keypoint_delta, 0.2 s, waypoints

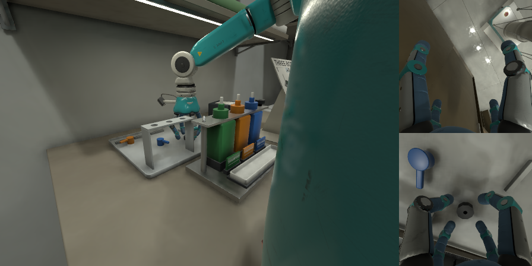R -39 194 506, 1 100 0, 87 -1 48, 53, tips 0 -33 123, 34 0 123, 0 34 123, -34 0 123. L -445 -55 -292, 0 100 0, 51 0 86, 126, tips 0 73 123, 73 0 123, 0 -73 123, -73 0 123. Base. Head -60 20. Camera 223, 0 35 94, 100 0 0

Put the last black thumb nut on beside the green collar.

R500506500507500504492500495t500505500i495500500m500495500r504500500 B500500500
